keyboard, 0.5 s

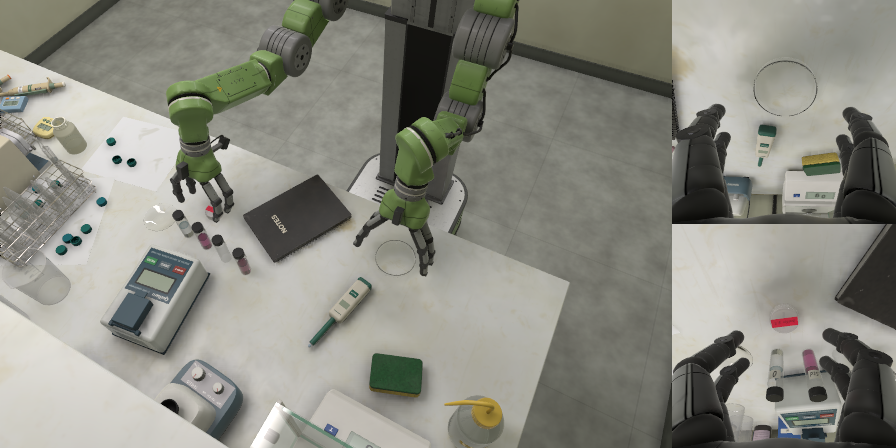R -343 870 626, -14 97 -22, 84 0 -53, 88, tips 18 -52 147, 18 52 147, -18 52 147, -18 -52 147. L 76 868 488, -16 94 -30, 88 0 -48, 126, tips 18 74 147, 18 -74 147, -18 -74 147, -18 74 147. Camera 932, -4 84 54, 100 5 0

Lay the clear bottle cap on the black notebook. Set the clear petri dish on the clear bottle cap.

R> d1 f32 s2 x29 thumb 0 14 0 index 0 -17 0 middle 0 -17 0 ring 0 17 0 L> d1 f32 x27 thumb 0 -16 0 index 0 19 0 middle 0 19 0 ring 0 -20 0
